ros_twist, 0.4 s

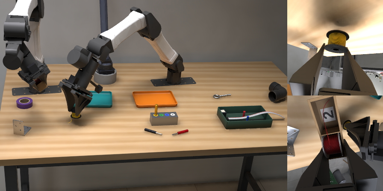R 316 -302 152, 5 48 -87, -31 84 45, 32. L 348 -186 54, 32 -52 -79, 84 54 -1, 38. Camera 1869 -407 933, -84 27 -46, 27 96 7

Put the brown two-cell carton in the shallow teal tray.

right_twist: {linear: {x: -0.008, y: 0.009, z: 0.000}, angular: {x: 0.00, y: 0.00, z: 0.02}}
right_gripper: {position: 0.030}
left_twist: {linear: {x: -0.124, y: 0.025, z: 0.131}, angular: {x: -0.37, y: -0.31, z: -0.26}}
left_gripper: {position: 0.035}
